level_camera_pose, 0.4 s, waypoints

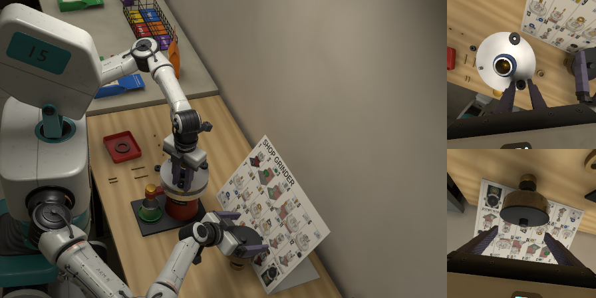R 232 1277 959, 69 53 49, -58 0 81, 128. L 15 1227 1087, 0 100 0, 81 0 -59, 34. Base. Camera 1434, 8 70 71, 99 -12 0
R558819490569553549442500581128 L504807522500600500581500441034 B500500500

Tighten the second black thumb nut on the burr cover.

L504807522500600500587500451000
